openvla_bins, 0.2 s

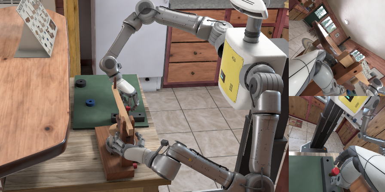R -79 50 1979, -5 85 52, 86 30 -42, 37, tips 14 24 134, 25 78 136, 7 77 135, -11 44 71. L -67 157 1610, -24 -51 83, 97 -8 23, 64, tips 12 -11 134, 25 -91 136, 7 -91 135, -12 -92 131. Base. Camera 1163, 5 -85 -52

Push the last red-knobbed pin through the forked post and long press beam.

128 128 128 128 128 128 71 129 132 128 128 123 128 128 123 128 128 128 128 128 128 128 128 128 128 139 129 123 128 128 132 128 128 133 128 128 133 128 128 128 128
